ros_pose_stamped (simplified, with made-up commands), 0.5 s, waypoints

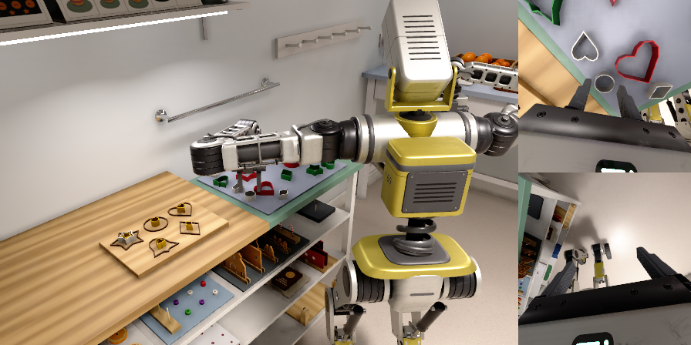R 336 -224 201, 0 0 -100, 0 -100 0, 110. L 267 422 51, 0 0 -100, -6 -100 0, 47. Base. Camera -902 410 722, 88 -2 -47, -3 -100 -3
right_pose: {position: {x: 0.3362, y: -0.2238, z: 0.2010}, orientation: {x: -1.000, y: 0.001, z: 0.000, w: 0.000}}
right_gripper: {position: 0.1100}
left_pose: {position: {x: 0.2673, y: 0.4215, z: 0.0506}, orientation: {x: -1.000, y: 0.029, z: -0.002, w: 0.000}}
left_gripper: {position: 0.0475}
base: {forward: 0.0000, left: 0.0000, turn_left: 0.000}

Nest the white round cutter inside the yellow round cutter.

left_pose: {position: {x: 0.2669, y: 0.4215, z: 0.0288}, orientation: {x: -0.999, y: 0.033, z: -0.001, w: 0.000}}
base: {forward: -0.0001, left: 0.0000, turn_left: 0.000}
